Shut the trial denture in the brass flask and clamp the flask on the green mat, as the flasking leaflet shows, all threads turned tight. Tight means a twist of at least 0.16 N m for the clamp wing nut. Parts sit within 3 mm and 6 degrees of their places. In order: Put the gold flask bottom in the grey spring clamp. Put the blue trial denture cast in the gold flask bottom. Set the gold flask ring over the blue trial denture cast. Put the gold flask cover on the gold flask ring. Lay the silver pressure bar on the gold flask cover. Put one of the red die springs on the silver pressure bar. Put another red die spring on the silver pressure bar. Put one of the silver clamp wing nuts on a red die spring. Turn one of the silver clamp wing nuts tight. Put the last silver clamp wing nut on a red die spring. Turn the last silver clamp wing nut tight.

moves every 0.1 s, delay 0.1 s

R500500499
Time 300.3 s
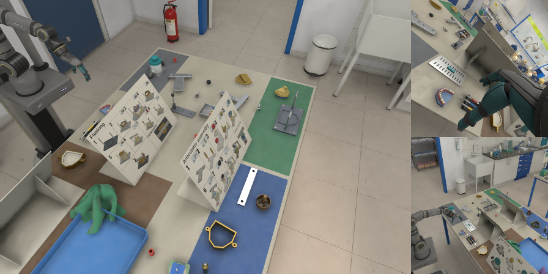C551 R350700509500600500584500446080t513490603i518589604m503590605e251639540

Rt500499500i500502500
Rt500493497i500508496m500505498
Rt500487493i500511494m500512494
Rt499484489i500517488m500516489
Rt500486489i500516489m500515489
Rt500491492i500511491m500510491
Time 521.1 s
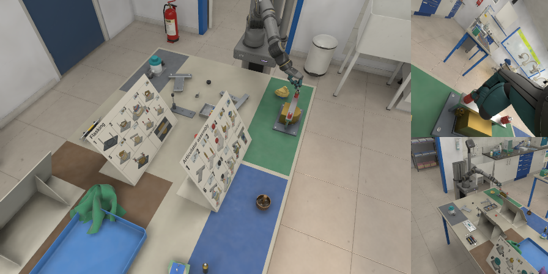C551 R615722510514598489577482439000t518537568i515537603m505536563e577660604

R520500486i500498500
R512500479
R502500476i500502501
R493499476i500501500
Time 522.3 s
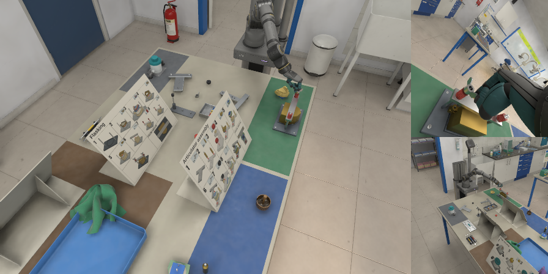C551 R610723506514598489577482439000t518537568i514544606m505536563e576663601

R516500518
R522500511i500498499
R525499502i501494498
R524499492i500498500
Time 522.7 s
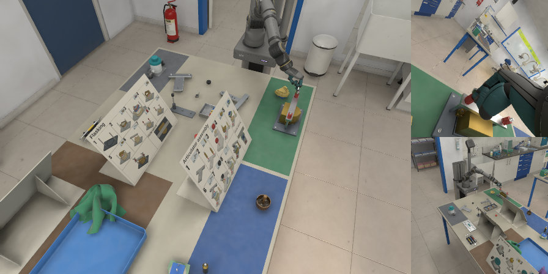C551 R615723510514598489577482439000t518537568i515540604m505536563e578660604

R518500484i499503501
R509501477i499503501
R499500476
R489500478
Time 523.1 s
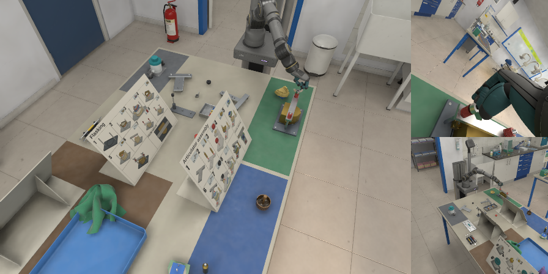C551 R620723504514598489577483439000t518537568i515538603m505536563e581666599

R481500484
R475500491i499503501
R474500501i499503501
R476499510i499503501
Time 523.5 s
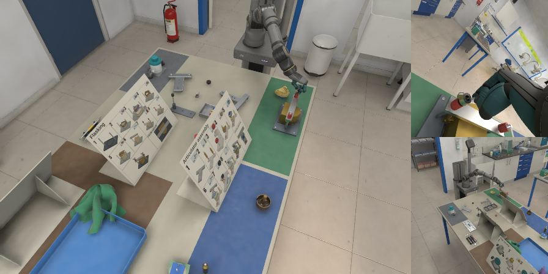C551 R614723501514598489577482439000t518537568i514542605m505536563e579669596

R483499519i499502500
R491499524
R501500525i500497499
R511500523i501494498
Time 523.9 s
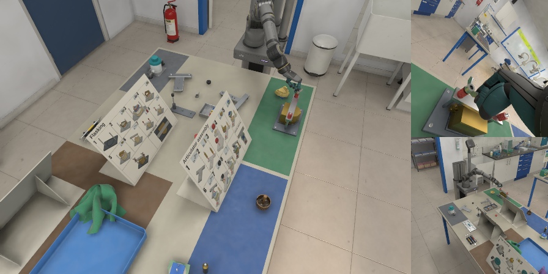C551 R610723506514598488577482439000t518537568i513547606m505536563e576663601

R519499516i501493498
R524499508i501492498
R525499498i501493498
R523500489i501493497
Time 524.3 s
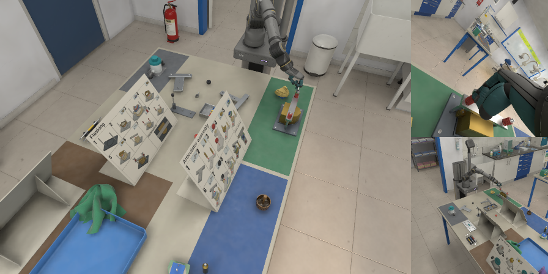C551 R616723510514598489577482439000t518537568i515536603m505536563e578660604

R515500481i501496498
R506501477
R495500476
R486500479
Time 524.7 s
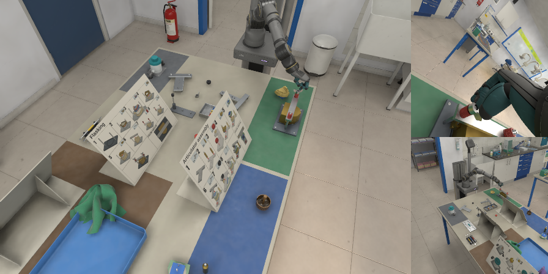C551 R620723504514598489578483439000t518537568i516531600m505536563e580666598

R479500486
R474501494
R473502504i499503501
R475502512i499503501
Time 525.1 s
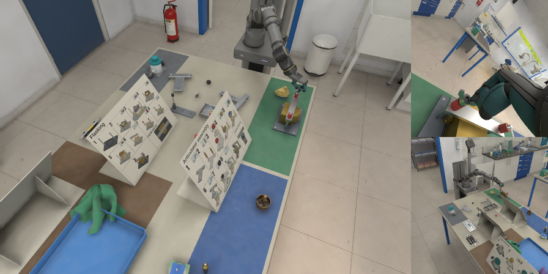C551 R614723501514598489577482439000t518537568i516535602m505536563e578669597

R484500520
R494499525
R505499524i500498499
R513499521i500497499
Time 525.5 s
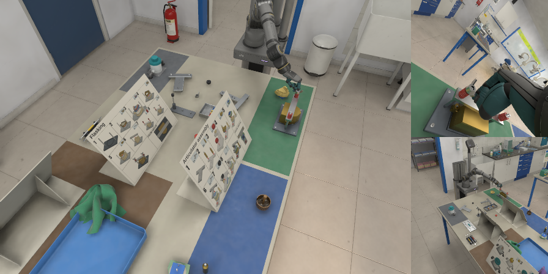C551 R611724507514598489577482439000t518537568i515538603m505536563e575662602

R520499513i500497499
R524500505i500497499
R523500494i500497499
R519500486
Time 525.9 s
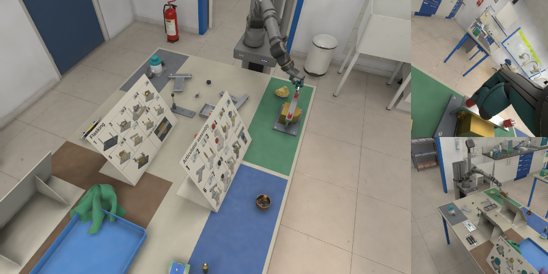C551 R617724510514598489577482439000t518537568i516532601m505536563e578661603

R510500480
R501500477i500501500
R491500478i499502500
R484500482
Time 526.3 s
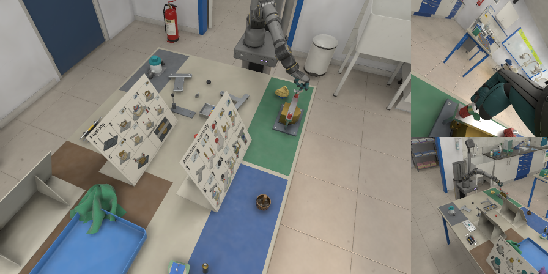C551 R620724504514598489578483439000t518537568i516531600m505536563e580667598

R482499490i499504502
R481500497
R482500501
R480501501
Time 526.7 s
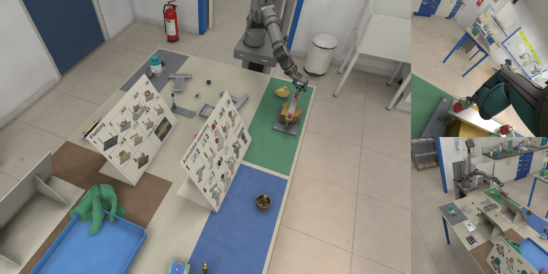C551 R617723503514598489578482440000t518537568i515536603m505536563e579668597

R480502500
R481502499
Ri500496498
Ri501493497
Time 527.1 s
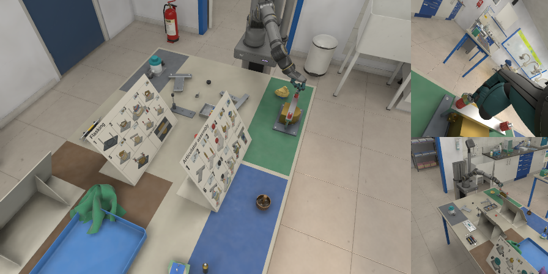C551 R615723504515598489578482440000t518537568i514543605m505536563e577667598

Ri501490496
Ri501490496
R485503494500502501500i502489496
Ri502488495
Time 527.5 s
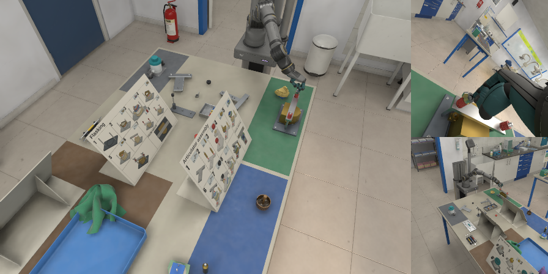C551 R615723504515598490578482440000t518537568i514544605m505536563e577667598

Ri502487495
Ri502487495
Ri503487494
R485503495
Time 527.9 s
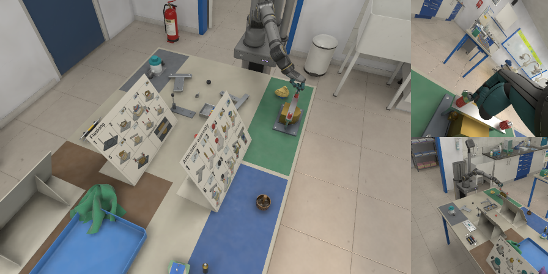C551 R615723504516598490578482440000t518537568i514542605m505536563e577667598

R482503496i503486493
R480503496
Ri503485493
Ri504483492
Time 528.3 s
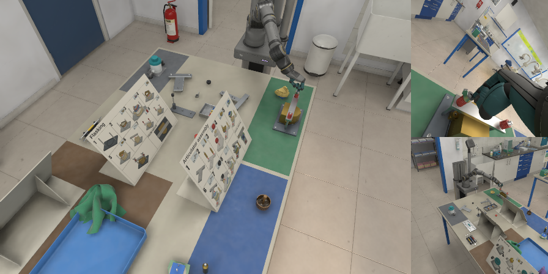C551 R614723504516598490578481440000t518537568i514544606m505536563e576667598

hold
Ri503482492
hold
R488503492
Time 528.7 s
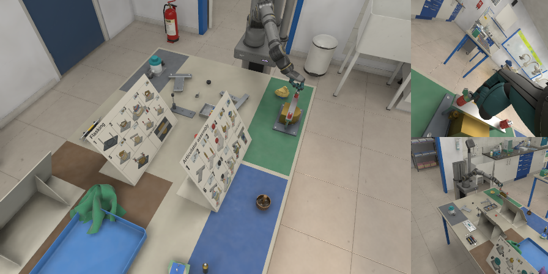C551 R614722504516598490578481440000t518537568i514545606m505536563e576667598

R497504489
R503504486
R504503487
R501500489
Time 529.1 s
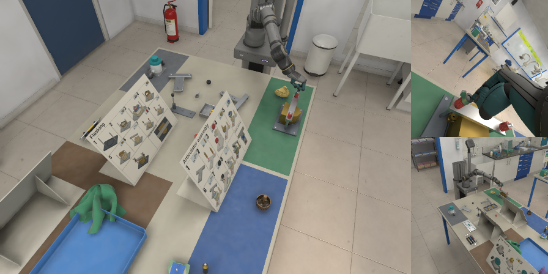C551 R616723502515598490578482440000t518537568i516533602m505536563e578669597

R498493493
R495485495
R494476496
R496476498i501497498
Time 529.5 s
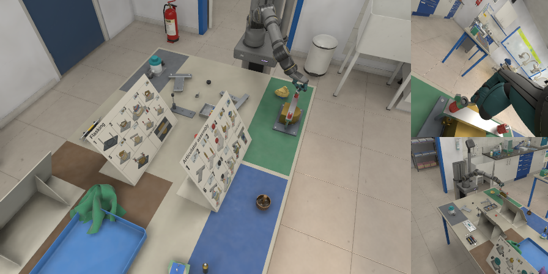C551 R616720500514598490577482439000t518537568i516530600m505536563e579669596

R498482500i500499500
Ri498507504
Ri498508504
Ri499505502
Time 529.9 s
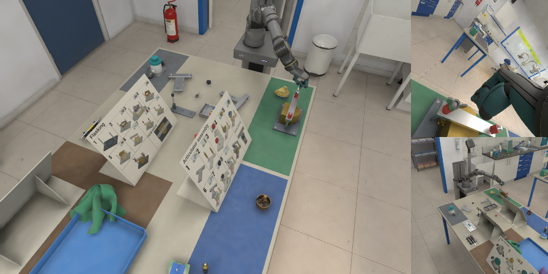C551 R616716500514598489577482439000t518537568i515536603m505536563e580669596

Ri499503501
R499501501i499503501
R499509501
R499518500i500502501
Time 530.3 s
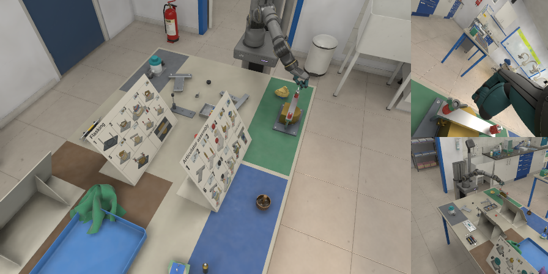C551 R616716500514598489577482439000t518537568i515539604m505536563e580669597

R499522500e502504498
R499521500
R496514502
R491507504
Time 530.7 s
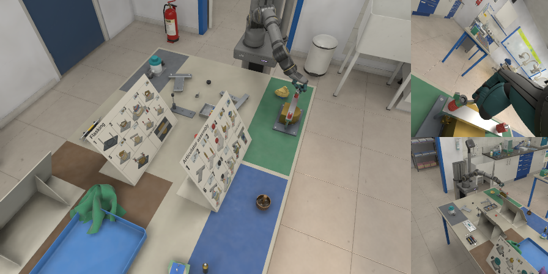C551 R616723500514598489577482439000t518537568i515541605m505536563e580670596

R483502507
R479500510
R481500508i500497499
Ri500492498
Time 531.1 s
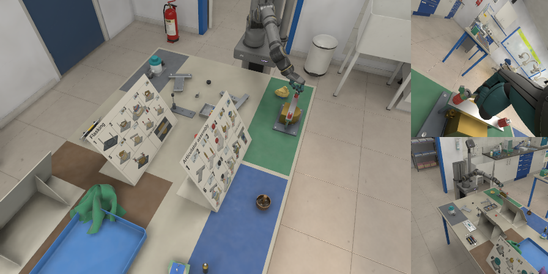C551 R613723502515598489577482439000t518537568i514552608m505536563e577667598

Ri501486496
R490500501i502483496
Ri503482495
Ri503481495
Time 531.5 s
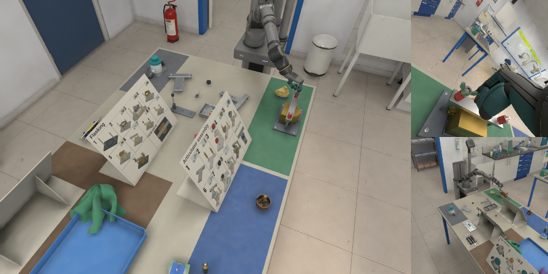C551 R612723503514598489577482439000t518537568i513553608m505536563e577667598

Ri503479494
Ri503477493
Ri502476492
Ri498480494
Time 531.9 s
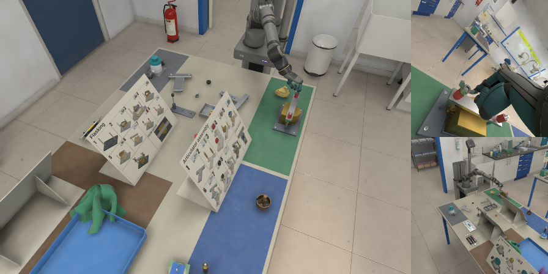C551 R611723502514598489577482439000t518537568i521551608m505536563e577667598

Ri496476491
R492500504i499474490
R490500502i502475491
Ri505475491
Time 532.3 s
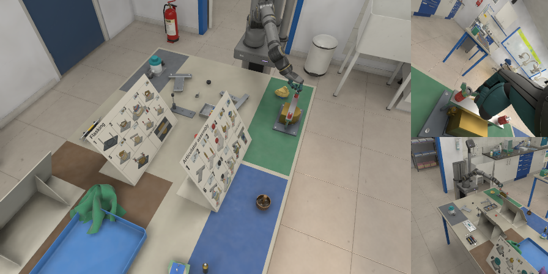C551 R612723503515598489577482439000t518537568i513552607m505536563e577667598

R488500501i506473490
Ri506472490
Ri507470489
Ri508469488
R493500499i508468487
R503500496
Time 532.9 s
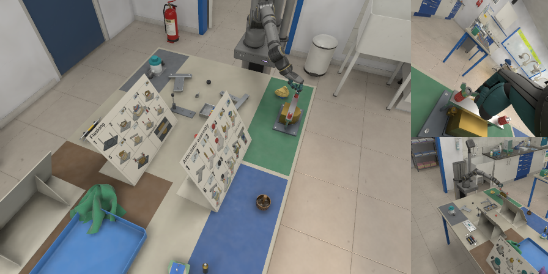C551 R612723502515598489577482439000t518537568i513551607m505536563e577667598

R509501494
R511501494i508471486
R508497496i509472485
R505491499
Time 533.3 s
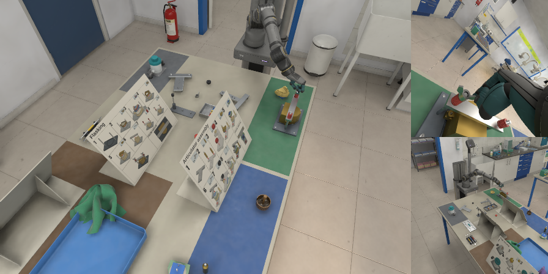C551 R615724500514598489577482439000t518537568i515537604m505536563e579670596

R502483501i508478486
R499475502i507482489
R498474501i506484490
R499482500i501498499
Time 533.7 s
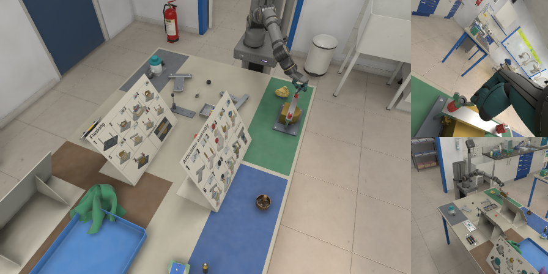C551 R616718500514598489577482439000t518535568i516530600m505536563e580669597

R500492500i499506503
Ri498509504
hold
Ri499504501
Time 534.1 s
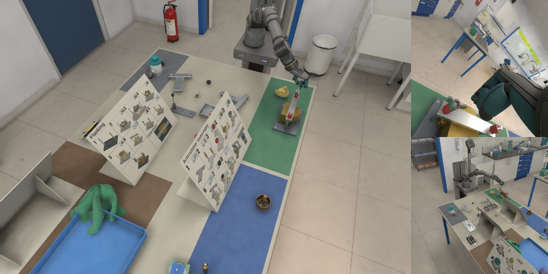C551 R616716500514598489577482439000t518536568i515537604m505536563e580669597

R499498500
R499490500
R499482500
R499482501i500501500
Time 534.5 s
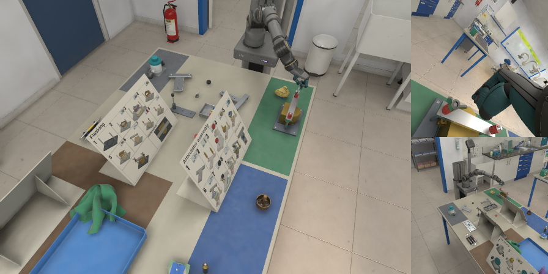C551 R616713500514598489577482439000t518537568i515538604m505536563e580669597

R499488501
Ri500501500
Ri500501500
hold
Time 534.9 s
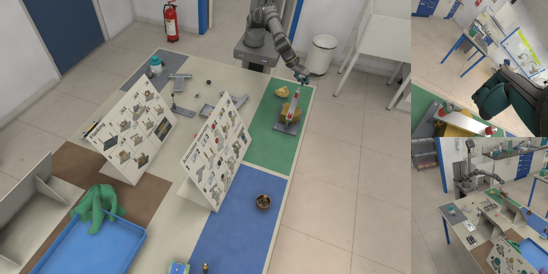C551 R616711500514598489577482439000t518537568i515537604m505536563e581669597

Ri500501500
Rt500501501i499503501
Rt499499514i499516504m500501509
Rt497485531i499533504m499508526
Rt495461534i500541501m498532539
Rt496458521i503538497m499550531
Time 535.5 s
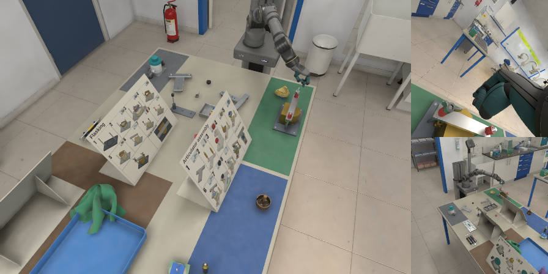C551 R616711500514598489577482439005t516531590i514557608m504539581e581669597

Rt498468506i503524496m499544515
Rt499484499i503514497
Rt500493499m500509500
Rt500497499
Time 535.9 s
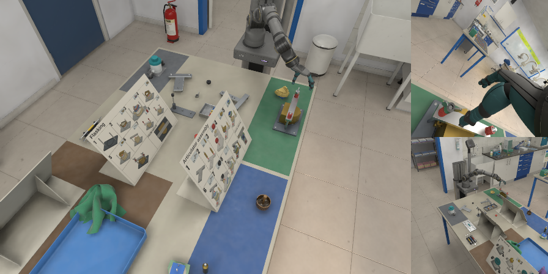C551 R616711500514598489577482439080t513492604i517585605m503587605e581669597

hold
R494500499500502500500t500509501i500495500m500494499
R484501498500507500500t500513501i500489500m500488499
R472503496501514501500t500512501i500490500m500488500
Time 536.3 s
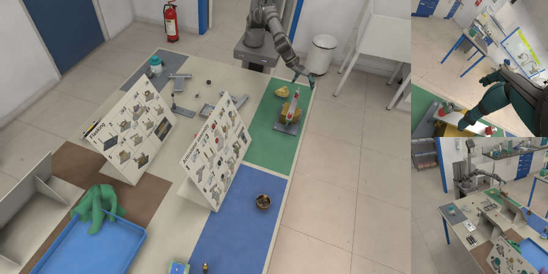C551 R615711500514598489577483438079t513493604i517584606m503586605e580668597

R462504495501519501500t500508501i500493499m500488501
R455505495501523501500t500505499i500492499m500488500
R452505495501524501500t500503498i500489500m500488500
R450506497501525501500t500506499i500490500m500495500
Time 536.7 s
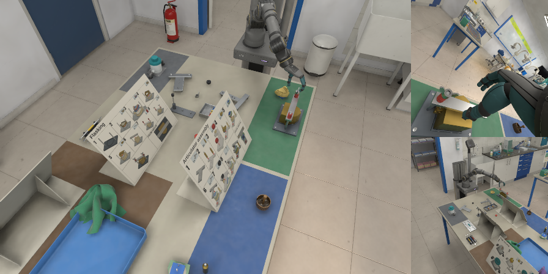C551 R604712498511599488563484424053t513505605i517571605m503570605e578664601

R451506498501525501500t500509500i500495500m500496500
R450506499501525501500t500503500i500498500
R450506500502525501500t501512499i500492499m500494499
R451506501502525501500t500503500i500499500m500499500
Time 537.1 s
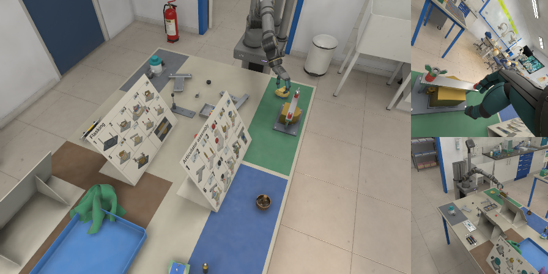C551 R588715497506599487539486409040t513512605i517564605m503564605e577660604

R451506502502525501500t500507499i500496499m500498499
R451505503502525501500t499498500i500503500m500502500
R451506505502525501500
R451506506502525500500
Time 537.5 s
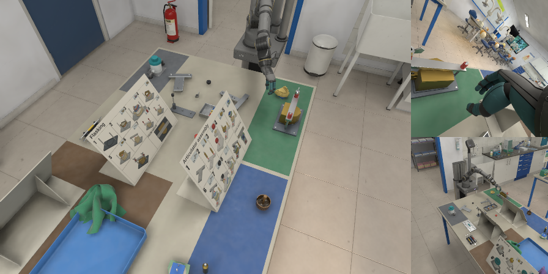C551 R572717498502599488513488402032t513517604i517561605m503563605e578659605

R452506507501525500500t500499500
R452506508501525500500
R452506509502525500500
R453506510502525500500e510505495
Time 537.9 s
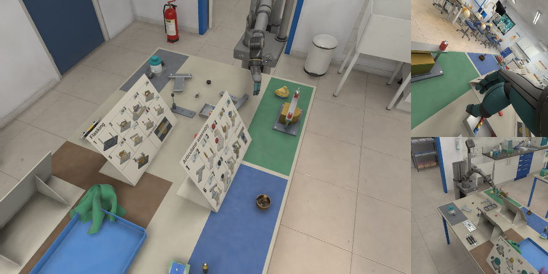C551 R557719500500599490486490402035t513515604i517563605m503564605e579659605

R452506512502525500500
R453506513502525500500
R453506514502525500500
R454506515502525500500
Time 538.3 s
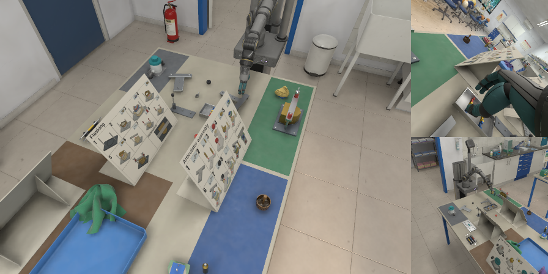C551 R542721504498600493459492409035t513515604i517563605m503564605e581661603

R454506516501525500500
R455506517501525500500
R455506518501525499500
R456506520502525499500
